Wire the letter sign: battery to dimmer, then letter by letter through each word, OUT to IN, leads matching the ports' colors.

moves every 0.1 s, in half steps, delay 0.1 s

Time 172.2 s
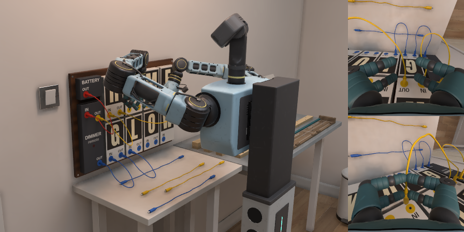C515 R487617705466586463445450433000t519495607i519506607m481510606r481490606e581580730 L463607664494600505445500417032t519524609i519476609m481476609r481524610e453557585

R486502486 L588488414497474496500e500482447
R471504472 L581496408497472496500t500495500i500505500m500505500r500495500e500486445
R453508457e448494492 L566508405497472496500t500499499i500501499m500501499r500499499e497492440
R441510444e433492486 L551518401499472496500t500496498i500506497m500506497r500494497
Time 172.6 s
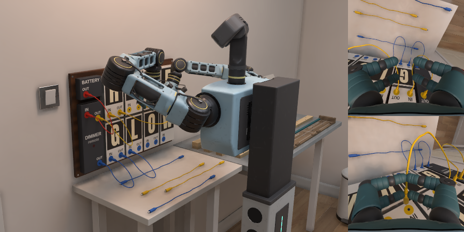C515 R484617703467586462445450433000t519495607i519506607m481510606r481490606e576580729 L478605650494600504458501409022t519519609i519480609m481480609r481519609e453554575

R432510438e424496481 L533530400499474496500t500499500i500501500m500501500r500499500
R429512436e424498477 L517538402498476498500t500496498i500506497m500506497r500494497
R434510439e427498475 L506540408498480498500t500494497i500509495m500509495r500490495
R443510448500500502500 L500538419498482498500t500500501i500500501m500500501r500501501
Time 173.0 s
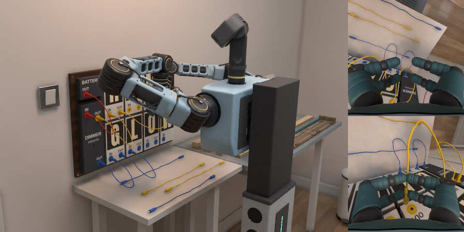C515 R472619692467587463445450433000t519495607i519506607m481510606r481490606e564579726 L483610633494600503472501404016t519516608i519484607m481484607r481515608e452556561

R464504465 L500526445
R483502482 L502514473
L505504491498498498500
L504500499t500501500
